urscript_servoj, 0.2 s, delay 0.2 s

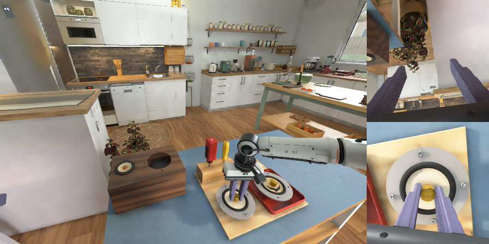R joints 74 82 -91 109 -98 75 -122, 374 -423 65, 0 0 -100, 50 87 0, 25. L joints 130 70 -124 128 -116 49 -125, 537 245 307, 74 -20 -65, 26 97 0, 80. Torso joints 400. Base. Camera 150 -46 599, 77 -45 -45, -50 -87 0
servoj([1.2848, 1.4242, -1.5848, 1.9071, -1.7082, 1.3077, -2.1207]) # right
rq_move(206) # right
servoj([2.2631, 1.2142, -2.1636, 2.2273, -2.0272, 0.8625, -2.1843]) # left
rq_move(96) # left
set_torso([0.400])
set_base([0.000, 0.000, 0.0000])

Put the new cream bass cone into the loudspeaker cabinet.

servoj([1.3771, 1.3565, -1.4889, 1.9431, -1.6452, 1.4869, -2.0337]) # right
rq_move(255) # right
set_base([0.000, 0.000, 0.0002])
